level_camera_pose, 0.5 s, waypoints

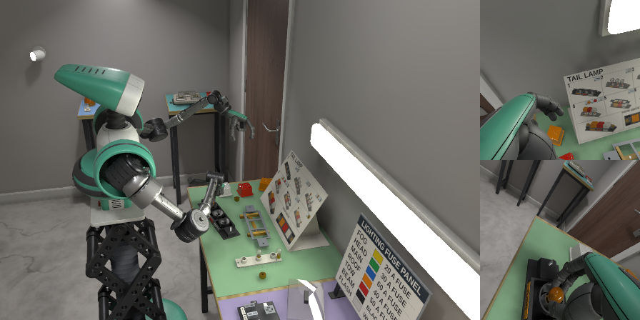R -111 1072 1624, -2 100 3, -2 -3 100, 16, tips 15 31 124, 24 62 125, 6 62 124, -10 43 56, -22 42 51. L 26 807 1761, 15 89 -43, -94 0 -33, 69, tips 15 -5 124, 24 -89 126, 6 -89 126, -10 -40 66, -21 -39 60. Base. Camera 1124, 1 46 89, 100 -2 0
R472768656498600503498497600016t500500500i500500500m500500500r500500500l500500500 L506702690515589457406500467069t500500500i500500500m500500500r500500500l500500500 B500500500

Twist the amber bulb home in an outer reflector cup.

R472769656502600503580497560001t504526490i497486495m500491496l501499501 L507702690515589457406500466069i500499500r500500499
